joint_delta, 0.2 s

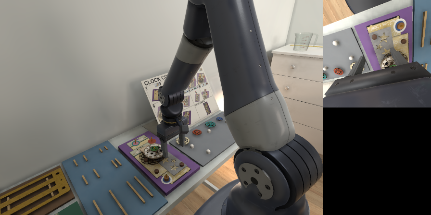R joints 8 33 111 0 36 -9, 401 -48 76, 0 -1 -100, -2 100 0, 76. Torso joints 513. Base. Camera -15 310 537, 71 -54 -46, -63 -77 -7

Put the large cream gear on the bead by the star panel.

R559545437495516445500 B500500500
